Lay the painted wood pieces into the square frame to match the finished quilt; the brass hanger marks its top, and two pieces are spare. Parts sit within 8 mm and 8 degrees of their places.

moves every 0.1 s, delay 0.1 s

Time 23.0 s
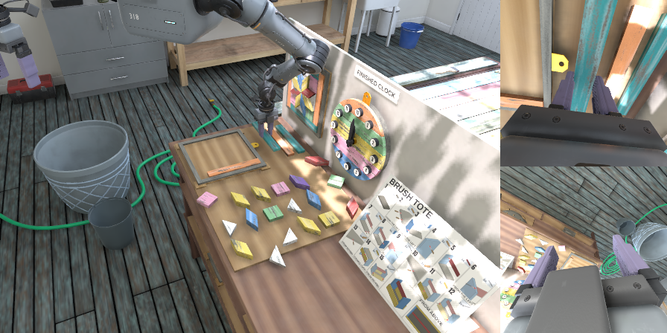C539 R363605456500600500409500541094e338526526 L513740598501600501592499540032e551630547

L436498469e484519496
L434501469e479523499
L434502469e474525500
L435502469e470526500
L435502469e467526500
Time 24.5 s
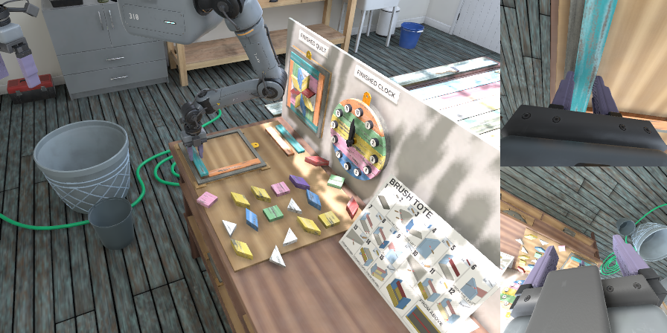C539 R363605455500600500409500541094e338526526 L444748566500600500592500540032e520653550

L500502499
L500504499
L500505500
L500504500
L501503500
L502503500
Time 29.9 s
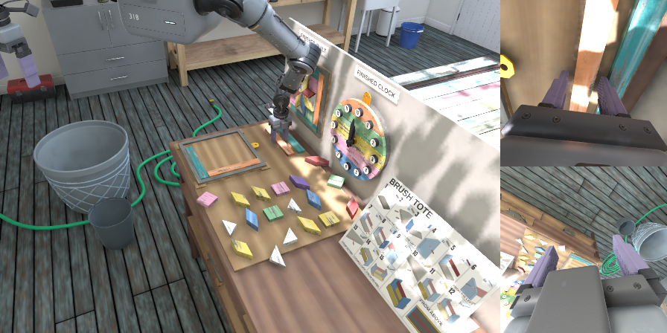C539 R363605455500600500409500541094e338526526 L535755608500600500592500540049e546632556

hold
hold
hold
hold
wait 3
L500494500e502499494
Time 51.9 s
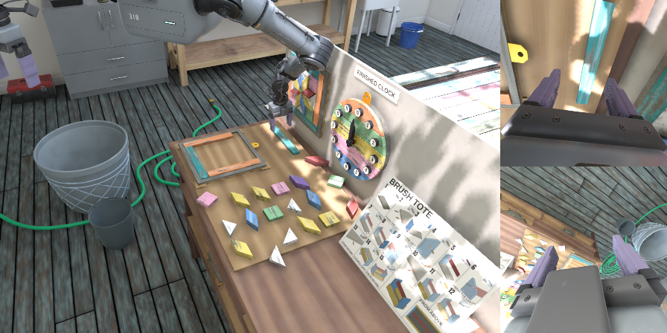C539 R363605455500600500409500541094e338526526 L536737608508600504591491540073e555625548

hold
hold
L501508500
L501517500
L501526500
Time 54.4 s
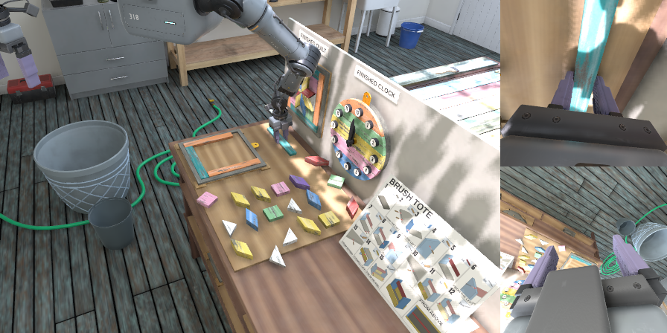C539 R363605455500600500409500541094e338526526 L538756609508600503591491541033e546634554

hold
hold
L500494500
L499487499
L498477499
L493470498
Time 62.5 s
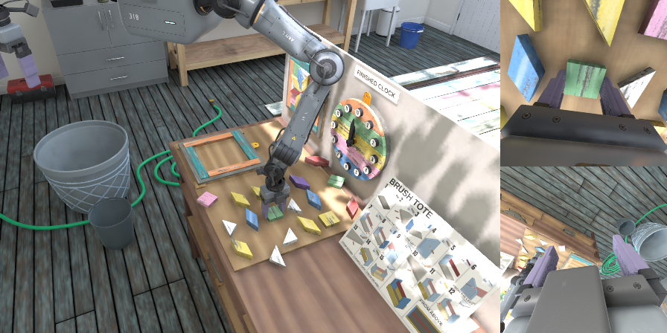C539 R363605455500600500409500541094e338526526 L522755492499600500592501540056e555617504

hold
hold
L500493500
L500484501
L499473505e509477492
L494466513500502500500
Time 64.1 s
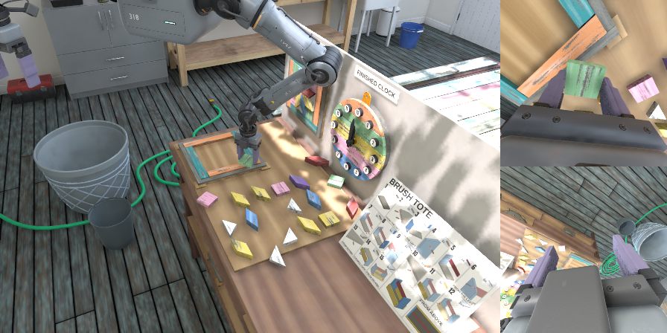C539 R363605455500600500409500541094e338526526 L496739557500600501583500445056e553627521

L473501567499534500500
L474501566500533500500
L475502562500527500500
L476504558500520500500
L480510548500511499500e467519533
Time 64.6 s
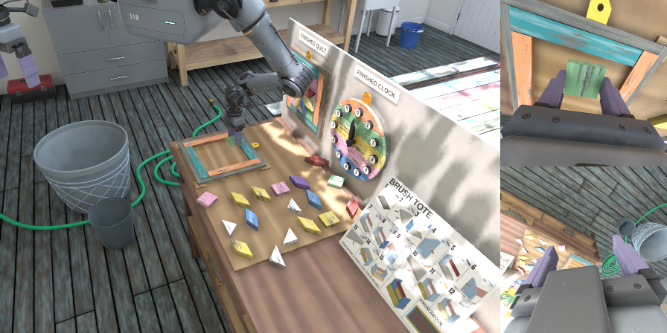C539 R363605456500600500409500541094e338526526 L482740593500600500543500410056e535646541

L486515534e474512526
L493516518
L498513508500500500500
L500508502
hold
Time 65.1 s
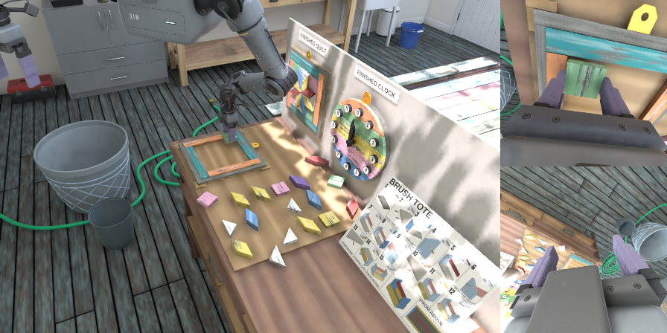C539 R363605455500600500409500541094e338526526 L478748603500600500540500408056e527650550

hold
hold
L499502499
L499504499
L499505500
L500506501501500501500
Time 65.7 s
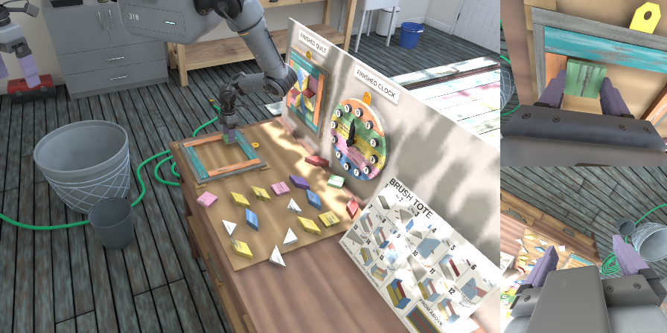C539 R363605455500600500409500541094e338526526 L478749603500600500540500408056e526650550

L501507502
L502507503500500500510
L501504503500500500507
L500502501
hold
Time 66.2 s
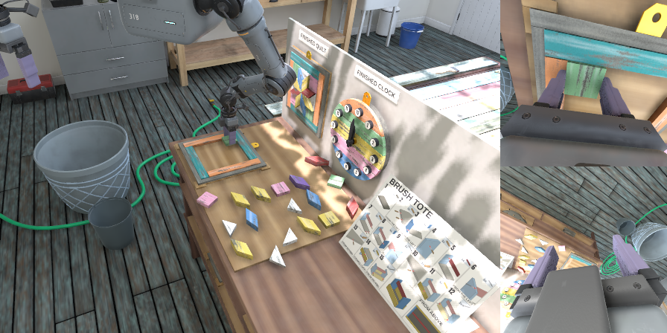C539 R363605455500600500409500541094e338526526 L478752604500600500540500408063e526650551

L500500500
hold
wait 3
L500492500
L502483498500500500510
L509476487
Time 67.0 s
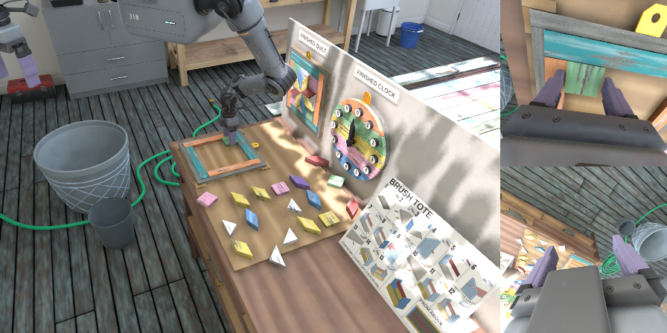C539 R363605455500600500409500541094e338526526 L478749604500600501540501408063e527649550

L518474472e523491472
L530483456e531485460
L537494446e536477454
L540501441e536470453
L539503442e532466456
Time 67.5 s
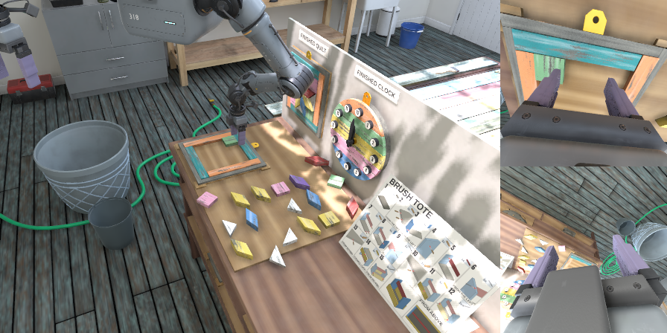C539 R363605455500600500409500541094e338526526 L495741580500600500540500408073e544639529

L538504442e528463459
L539504442e524462463
L540503442e520461466
L539503443500500500500
L536503445
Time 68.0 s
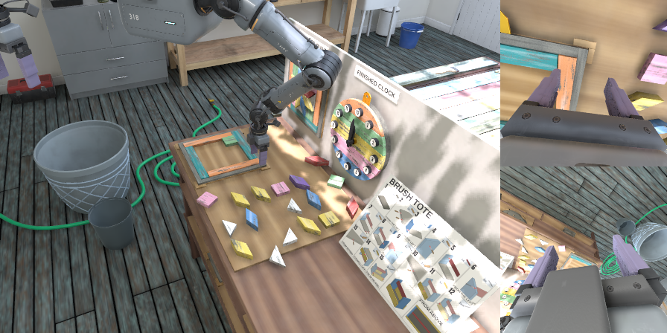C539 R363605455500600500409500541094e338526526 L514743551500600500540500408073e557618509

L534503450
L528502459
L522502468
L515502477
L510501486
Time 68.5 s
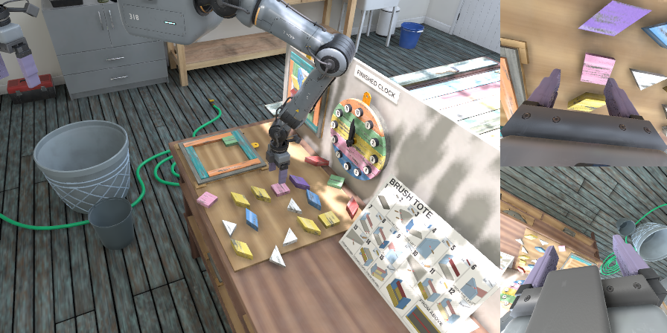C539 R363605455500600500409500541094e338526526 L530744527500600500540500408073e560607503

L504501494
L501500498
hold
hold
L499508500
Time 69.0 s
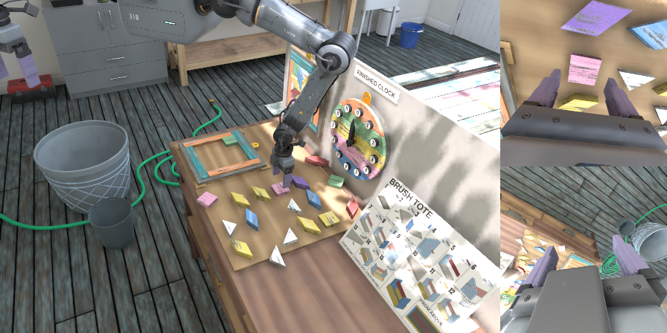C539 R363605455500600500409500541094e338526526 L531744525500600500540500408073e560606502

L499515500
L498519500
L500520500500500499500
L500516500
L500510500
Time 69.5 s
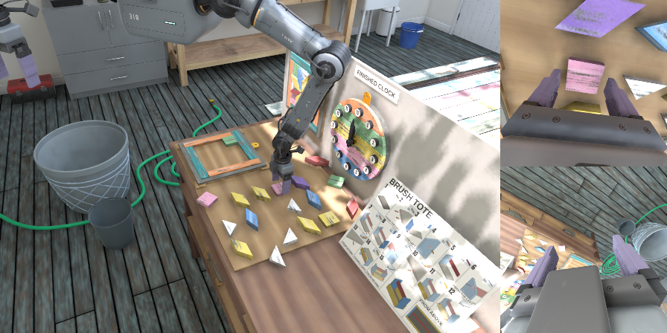C539 R362605456500600500409500541094e338526526 L530753525500600500540500408073e557614504

L501505500
hold
L499500500
L500500500500500500472
hold
hold
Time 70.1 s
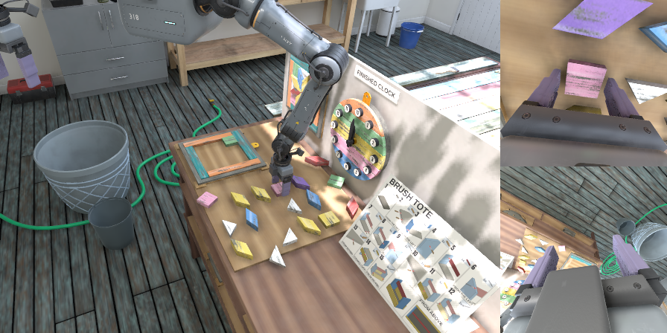C539 R363605455500600500409500541094e338526526 L531755525501600500540500408073e556616504

hold
hold
hold
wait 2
L500495499
L499487500
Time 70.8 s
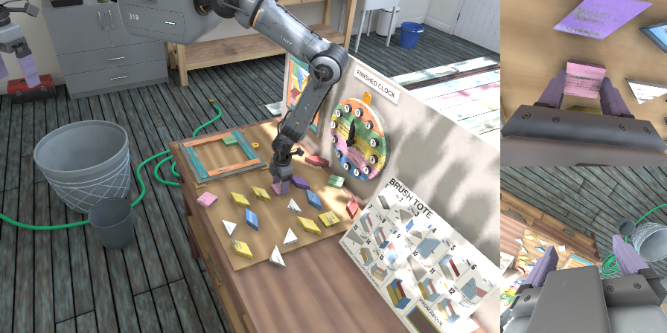C539 R362605456500600500409500541094e338526526 L531754525501600500540500408056e557615504

L498477502
L494470507
L484470520
L472475534
L462486545e495518509
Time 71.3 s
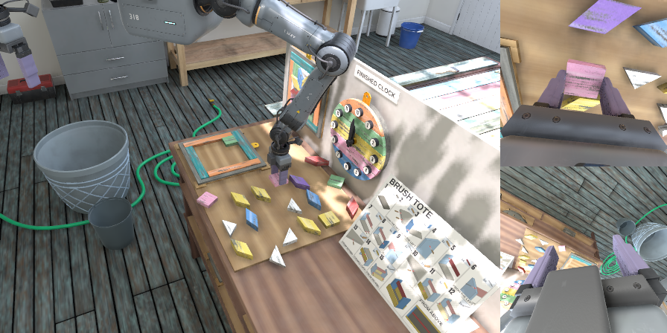C539 R363605455500600500409500541094e338526526 L526741531501600500540500408056e560608504

L458496549e489534515
L456502550e485541521
L458502551e482542526
L461504547
L465507542
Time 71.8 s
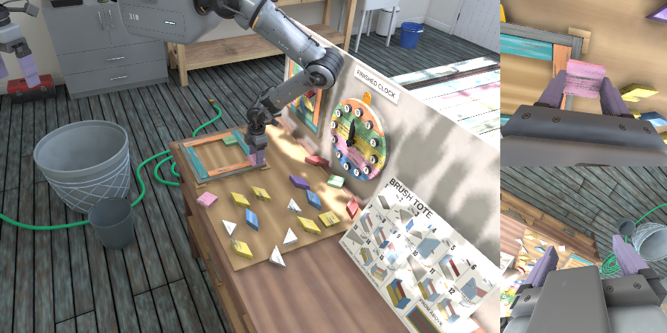C539 R363605455500600500409500541094e338526526 L503739558501600500540500408056e552628516

L473511532
L481515523
L490515512
L496512505
L499507501
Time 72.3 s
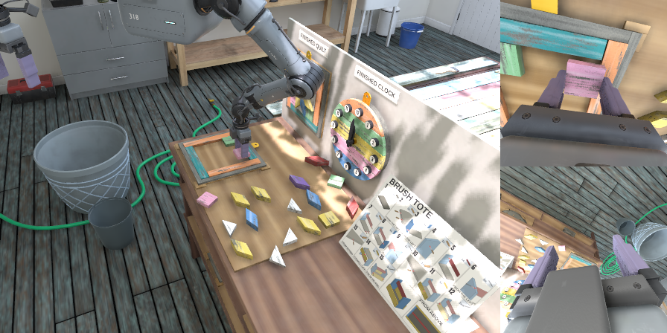C539 R363605456500600500409500541094e338526526 L492746572501600500540500408056e543639525

hold
hold
hold
L500503499500500501500
L500505499
L500506500
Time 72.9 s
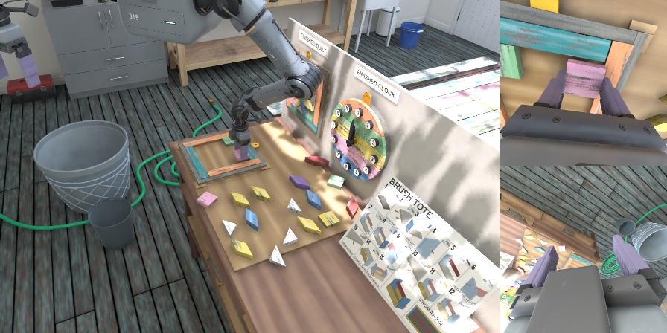C539 R363605455500600500409500541094e338526526 L492748572500600500540500408056e543639525

L500506500
L502507499
L504507499500500500510
L503504499500500500507
L501502499
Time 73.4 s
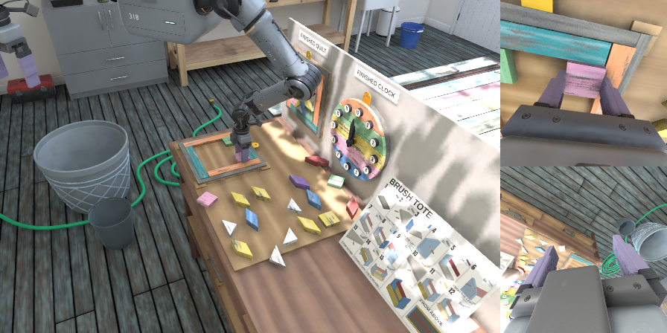C539 R363605455500600500409500541094e338526526 L492752571500600500540500408056e543640526

hold
hold
hold
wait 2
L500491500500500500510
L498481497e505495493
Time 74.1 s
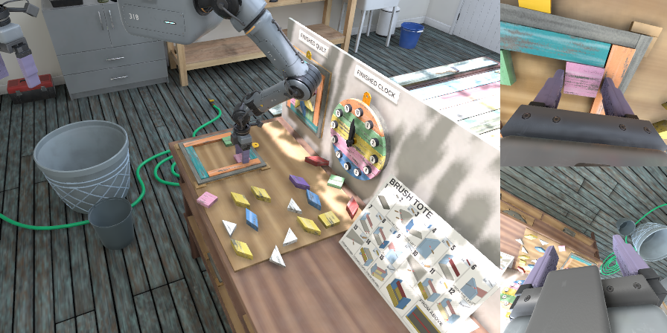C539 R362605455500600500409500541094e338526526 L492751571500600500540500408063e543640526

L491475483500498500500e507492485
L482475466500494500500e508488481
L474485449500488500500e507488481
L468497441500482500500e503493486
L465503436500479500500
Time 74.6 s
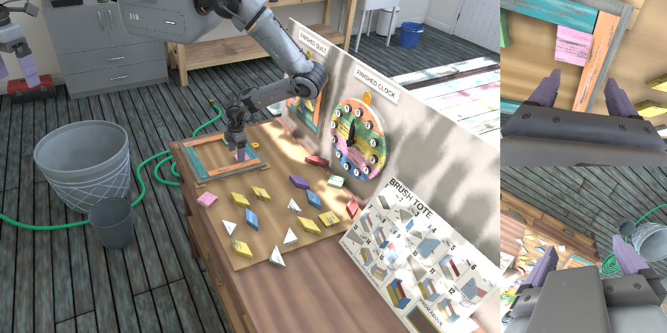C539 R363605455500600500409500541094e338526526 L483741554500600500552500415073e546635517

L466504436500479500500
L468504438500480500500
L470504442500482500500
L475504451500487500500e481518506
L480503462501493500500e481516501
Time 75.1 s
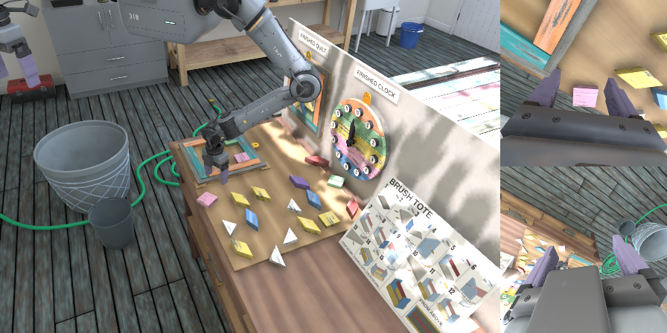C539 R363605455500600500409500541094e338526526 L464744518500600500581500441073e540641520

L486502473
L491501483
L496501493
L499500498
hold
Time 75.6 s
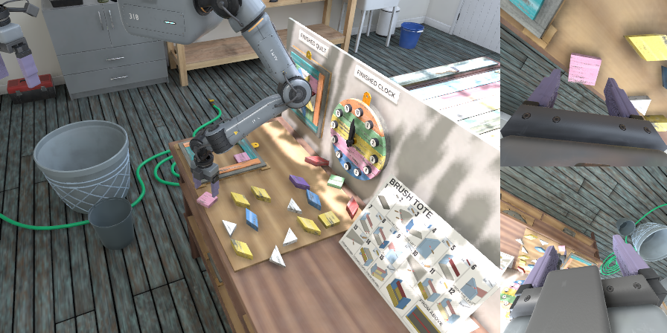C539 R363605455500600500409500541094e338526526 L460744510500600500582500442073e535645519

hold
L500508500499499500500
L500515500
L500519501
L499520500
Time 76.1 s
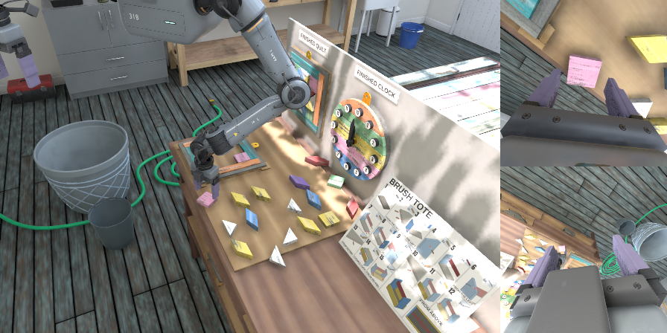C539 R363605456500600500409500541094e338526526 L460748510500600500582500443073e534646519

L499516500
L500510500
L501505500
L500501500
hold
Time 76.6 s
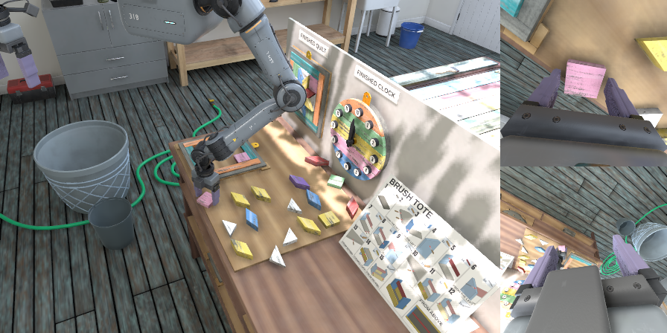C539 R363605455500600500409500541094e338526526 L460755510500600500582500443073e531647518

L500500500500500500472
hold
hold
hold
hold
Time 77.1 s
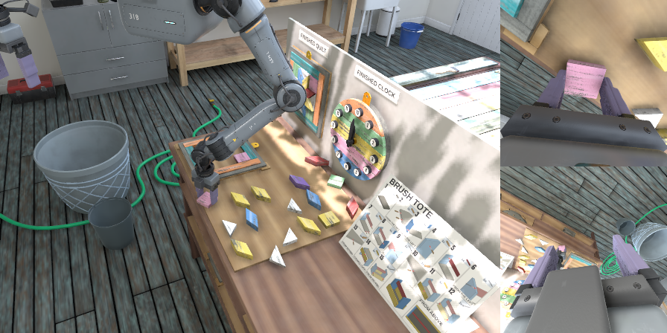C539 R363605455500600500409500541094e338526526 L460755510500600500582500443056e531647518

hold
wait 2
L500494500
L500486500
L500476503
L498469511
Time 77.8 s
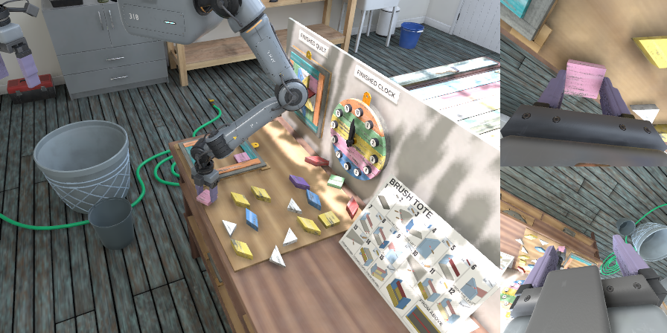C539 R363605455500600500409500541094e338526526 L460749510500600500582500443056e534646519

L495470530500504499500
L491477548500509499500e505496499
L489488559500513500500e498500488
L489496563500515501500e488505482
L489500565501516500500e476511480
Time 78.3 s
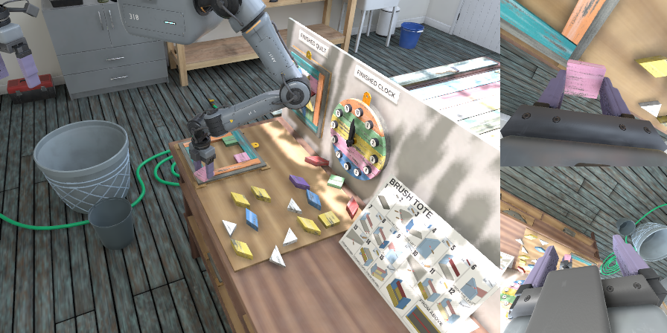C539 R363605455500600500409500541094e338526526 L455739536500600499571500429056e534645516

L489501566501517500500
L489502567501517500500
L491502570501517500500
L491503566500515500500
L490504559500512500500
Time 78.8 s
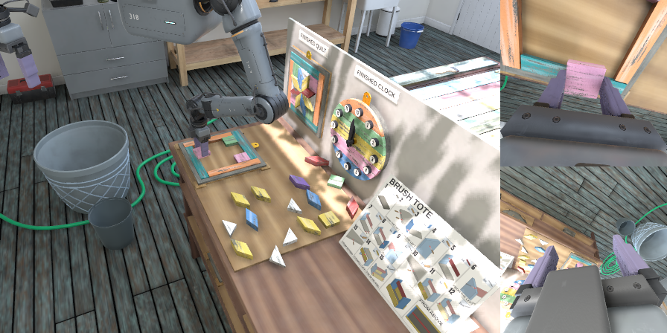C539 R363605455500600500409500541094e338526526 L449740572500600499546499411056e510655512

L492509550501507500500
L495514538
L498515521
L499513509
L500509502
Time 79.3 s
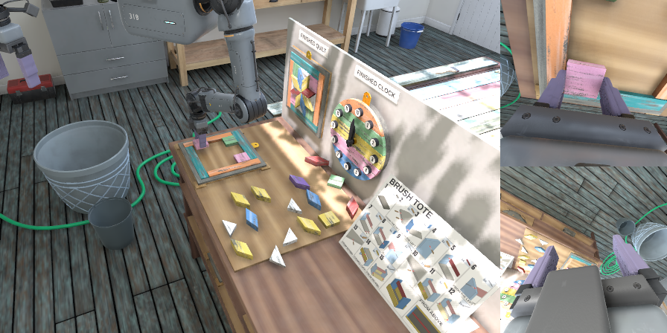C539 R363605455500600500409500541094e338526526 L447747589500600500540500408056e500660523

hold
hold
hold
L500502500
L499504500500501499500
L499505500
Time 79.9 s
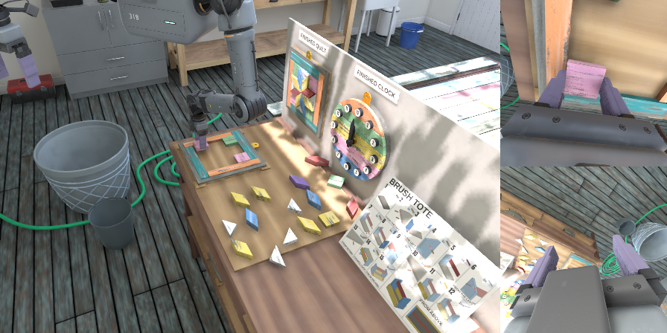C539 R363605455500600500409500541094e338526526 L447748589500600500540500408056e500660524

L499506500
L498507501
L497508502500500500510
L497505501500500500507
hold
